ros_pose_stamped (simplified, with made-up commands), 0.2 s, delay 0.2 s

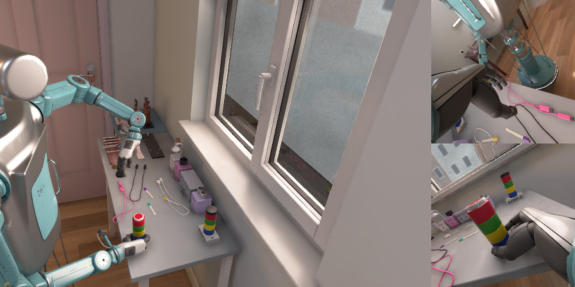R 403 100 14, 18 91 -38, 98 -19 0, 24, tips 14 20 124, 14 73 125, 6 45 63. L 360 372 143, 0 0 -100, 39 92 0, 54, tips 15 -12 125, 24 -81 125, 6 -81 126. Base. Camera 376 -865 980, 25 84 -49, 97 -23 11
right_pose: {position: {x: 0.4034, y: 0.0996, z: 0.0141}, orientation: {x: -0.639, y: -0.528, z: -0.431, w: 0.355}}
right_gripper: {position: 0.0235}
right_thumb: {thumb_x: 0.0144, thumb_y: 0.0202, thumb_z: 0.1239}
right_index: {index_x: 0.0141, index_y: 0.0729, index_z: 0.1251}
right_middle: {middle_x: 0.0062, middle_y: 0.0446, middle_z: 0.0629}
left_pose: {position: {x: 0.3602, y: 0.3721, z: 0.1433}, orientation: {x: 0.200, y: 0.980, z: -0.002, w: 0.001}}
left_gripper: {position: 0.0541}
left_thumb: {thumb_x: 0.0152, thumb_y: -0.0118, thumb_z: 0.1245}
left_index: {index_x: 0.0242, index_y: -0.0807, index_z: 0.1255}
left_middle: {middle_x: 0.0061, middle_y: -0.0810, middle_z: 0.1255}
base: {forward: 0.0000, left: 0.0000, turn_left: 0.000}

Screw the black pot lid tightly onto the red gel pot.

right_pose: {position: {x: 0.4035, y: 0.0994, z: 0.0137}, orientation: {x: -0.640, y: -0.528, z: -0.431, w: 0.355}}
right_gripper: {position: 0.0090}
right_thumb: {thumb_x: 0.0161, thumb_y: 0.0472, thumb_z: 0.1160}
right_index: {index_x: 0.0186, index_y: 0.0468, index_z: 0.1172}
right_middle: {middle_x: 0.0062, middle_y: 0.0447, middle_z: 0.0629}
left_pose: {position: {x: 0.3462, y: 0.4553, z: 0.1421}, orientation: {x: -0.105, y: 0.995, z: -0.001, w: -0.001}}
left_gripper: {position: 0.0544}
left_thumb: {thumb_x: 0.0150, thumb_y: -0.0119, thumb_z: 0.1245}
left_index: {index_x: 0.0242, index_y: -0.0808, index_z: 0.1254}
left_middle: {middle_x: 0.0061, middle_y: -0.0811, middle_z: 0.1255}
base: {forward: -0.0002, left: -0.0001, turn_left: 0.000}
